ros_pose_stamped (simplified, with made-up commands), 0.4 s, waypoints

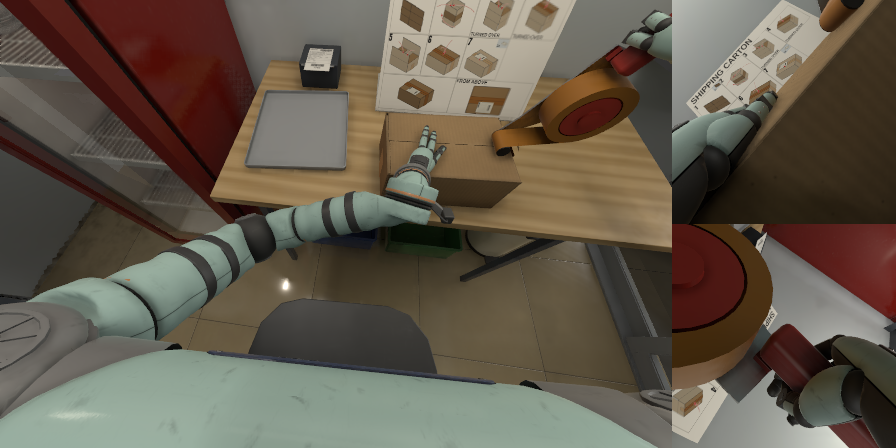R 557 -412 298, 92 -30 -23, 34 93 12, 0, tips 16 56 90, 20 50 102, 5 31 80. L 488 -146 55, 44 -13 -89, -86 23 -46, 25, tips 46 -88 62, 22 -121 81, 4 -130 85. Base. Camera 133 3 471, 44 5 -90, 9 -100 -2
right_pose: {position: {x: 0.5574, y: -0.4115, z: 0.2978}, orientation: {x: 0.172, y: 0.766, z: -0.060, w: 0.616}}
right_gripper: {position: 0.0000}
right_thumb: {thumb_x: 0.0159, thumb_y: 0.0556, thumb_z: 0.0900}
right_index: {index_x: 0.0202, index_y: 0.0500, index_z: 0.1018}
right_middle: {middle_x: 0.0054, middle_y: 0.0309, middle_z: 0.0805}
left_pose: {position: {x: 0.4885, y: -0.1462, z: 0.0550}, orientation: {x: -0.590, y: 0.772, z: -0.191, w: 0.142}}
left_gripper: {position: 0.0252}
left_thumb: {thumb_x: 0.0465, thumb_y: -0.0876, thumb_z: 0.0623}
left_index: {index_x: 0.0217, index_y: -0.1208, index_z: 0.0813}
left_middle: {middle_x: 0.0037, middle_y: -0.1299, middle_z: 0.0848}
base: {forward: 0.0000, left: 0.0000, turn_left: 0.000}

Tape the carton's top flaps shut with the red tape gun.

right_pose: {position: {x: 0.5586, y: -0.4085, z: 0.2998}, orientation: {x: 0.093, y: 0.768, z: -0.128, w: 0.621}}
right_thumb: {thumb_x: 0.0306, thumb_y: 0.0707, thumb_z: 0.0730}
right_index: {index_x: 0.0168, index_y: 0.0348, index_z: 0.0948}
right_middle: {middle_x: 0.0074, middle_y: 0.0237, middle_z: 0.0675}
left_pose: {position: {x: 0.4901, y: -0.1443, z: 0.0493}, orientation: {x: -0.590, y: 0.773, z: -0.186, w: 0.143}}
left_gripper: {position: 0.0250}
left_thumb: {thumb_x: 0.0476, thumb_y: -0.0865, thumb_z: 0.0632}
left_index: {index_x: 0.0214, index_y: -0.1180, index_z: 0.0838}
left_middle: {middle_x: 0.0038, middle_y: -0.1297, middle_z: 0.0839}
base: {forward: -0.0001, left: 0.0002, turn_left: 0.000}
